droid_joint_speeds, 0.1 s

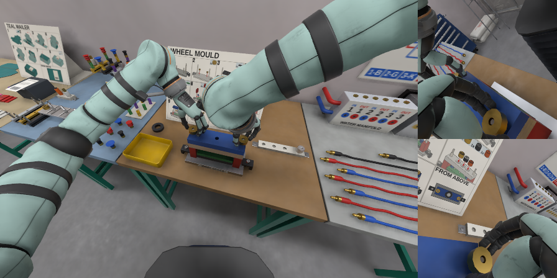R joints 146 39 -120 118 130 -92 172, 441 -96 988, -1 1 -100, 58 -81 -1, 34, tips 13 16 104, 20 62 105, 5 63 105. L joints 79 38 -38 88 145 -118 -14, 483 54 988, 0 0 -100, 49 87 0, 33, tips 13 -17 104, 20 -62 105, 5 -62 105. Torso joints 189. Base. Head 1 39. Camera 180 1 1303, 64 1 -77, 1 -100 0

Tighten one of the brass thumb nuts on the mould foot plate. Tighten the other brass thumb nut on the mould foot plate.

[-0.37, 0.77, 0.44, 0.77, -1.55, 0.31, -1.25, 0.58, 0.000, 0.000, 0.000, 0.000, 0.000, 0.000, 0.000, 0.000, 0.000, -0.40, 0.33, 0.23, 0.95, -1.43, 1.17, 1.47, 0.59, 0.000, 0.000, 0.000, 0.000, 0.000, 0.000, 0.000, 0.000, 0.000, 0.001, 0.000, 0.000, 0.00, 0.00, 0.00]
